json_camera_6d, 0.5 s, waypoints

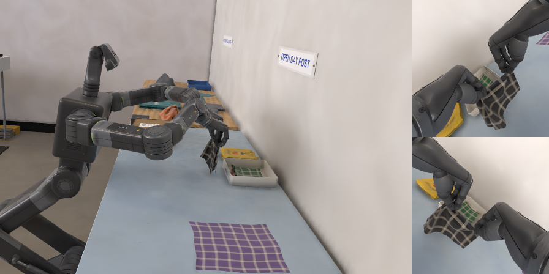R 54 24 1657, 6 87 48, 91 -24 33, 0, tips 15 39 125, 21 52 126, 4 49 125, -13 47 121, -28 49 109. L 46 -2 1745, 10 99 10, -97 7 23, 0, tips 15 -41 125, 21 -50 126, 4 -50 126, -12 -47 122, -28 -49 110. Base. Camera 674, 10 -96 -28
{"right": {"position": [0.054, 0.024, 1.657], "rotation": [-0.405, -0.420, 0.812, 0.912, -0.244, 0.329], "gripper": 0.000, "thumb": [0.015, 0.039, 0.125], "index": [0.021, 0.052, 0.126], "middle": [0.004, 0.049, 0.125], "ring": [-0.013, 0.047, 0.121], "little": [-0.028, 0.049, 0.109]}, "left": {"position": [0.046, -0.002, 1.745], "rotation": [-0.220, 0.115, -0.969, -0.971, 0.072, 0.229], "gripper": 0.000, "thumb": [0.015, -0.041, 0.125], "index": [0.021, -0.050, 0.126], "middle": [0.004, -0.050, 0.126], "ring": [-0.012, -0.047, 0.122], "little": [-0.028, -0.049, 0.110]}, "base": [0.000, 0.000, 0.000]}

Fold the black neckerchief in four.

{"right": {"position": [0.054, 0.024, 1.659], "rotation": [-0.406, -0.420, 0.812, 0.912, -0.245, 0.329], "gripper": 0.000, "thumb": [0.017, 0.059, 0.118], "index": [0.020, 0.040, 0.122], "middle": [0.004, 0.046, 0.123], "ring": [-0.013, 0.047, 0.121], "little": [-0.028, 0.049, 0.109]}, "left": {"position": [0.046, -0.002, 1.746], "rotation": [-0.219, 0.115, -0.969, -0.971, 0.072, 0.228], "gripper": 0.000, "thumb": [0.017, -0.059, 0.118], "index": [0.020, -0.040, 0.122], "middle": [0.005, -0.045, 0.123], "ring": [-0.012, -0.047, 0.122], "little": [-0.028, -0.049, 0.110]}, "base": [-0.010, -0.137, 0.003]}
